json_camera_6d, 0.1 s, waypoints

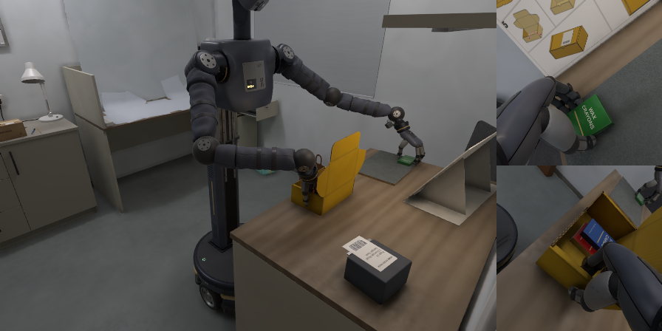R 221 130 1094, -2 92 38, 62 -29 73, 4, tips 15 32 123, 21 52 125, 4 51 123, -13 48 121, -28 88 110. L 760 -29 1426, 1 91 42, -66 -31 68, 51, tips 15 -9 125, 21 -75 125, 4 -75 125, -12 -75 122, -27 -71 109. Base. Camera 1442, -1 -90 -43
{"right": {"position": [0.221, 0.130, 1.094], "rotation": [-0.787, -0.251, 0.564, 0.617, -0.286, 0.733], "gripper": 0.004, "thumb": [0.015, 0.032, 0.123], "index": [0.021, 0.052, 0.125], "middle": [0.004, 0.051, 0.123], "ring": [-0.013, 0.048, 0.121], "little": [-0.028, 0.088, 0.110]}, "left": {"position": [0.760, -0.029, 1.426], "rotation": [-0.751, 0.286, -0.596, -0.661, -0.314, 0.682], "gripper": 0.051, "thumb": [0.015, -0.009, 0.125], "index": [0.021, -0.075, 0.125], "middle": [0.004, -0.075, 0.125], "ring": [-0.012, -0.075, 0.122], "little": [-0.027, -0.071, 0.109]}, "base": [0.000, 0.000, 0.000]}

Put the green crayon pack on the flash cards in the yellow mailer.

{"right": {"position": [0.218, 0.137, 1.095], "rotation": [-0.787, -0.256, 0.562, 0.617, -0.282, 0.735], "gripper": 0.000, "thumb": [0.015, 0.050, 0.118], "index": [0.020, 0.041, 0.121], "middle": [0.004, 0.048, 0.122], "ring": [-0.012, 0.045, 0.120], "little": [-0.027, 0.089, 0.110]}, "left": {"position": [0.761, -0.036, 1.422], "rotation": [-0.750, 0.289, -0.595, -0.661, -0.318, 0.679], "gripper": 0.037, "thumb": [0.015, -0.023, 0.124], "index": [0.020, -0.066, 0.124], "middle": [0.004, -0.071, 0.124], "ring": [-0.012, -0.073, 0.121], "little": [-0.027, -0.071, 0.109]}, "base": [0.000, 0.000, 0.001]}
